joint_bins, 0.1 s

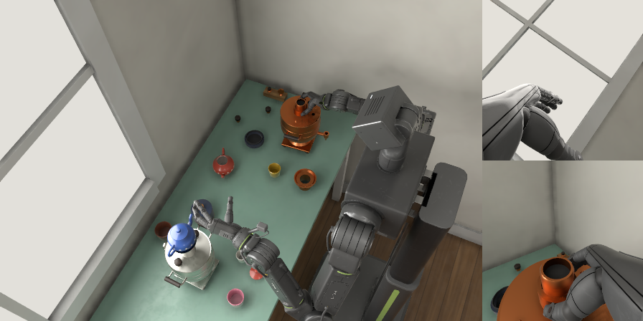R joints -20 40 10 117 15 -50 88, 466 -390 226, 53 36 -76, 56 -83 0, 49, tips 12 10 104, 19 73 107, 5 72 105, -9 36 47, -18 35 43. L joints 0 30 28 144 46 -46 81, 453 277 584, 68 -73 2, -70 -65 -30, 81, tips 13 10 103, 18 -89 104, 3 -90 105, -11 -90 102, -24 -88 86. Torso joints 867. Base. Camera 15 738 1748, 31 -44 -84, -89 -45 -9

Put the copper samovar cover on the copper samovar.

128 128 128 128 128 128 128 165 128 127 128 128 128 128 128 129 128 128 128 128 128 128 128 128 128 128 128 128 128 128 255 128 128 128 128 128 128 128 128 128 128 128 128 128 128 128 128 128 128 128
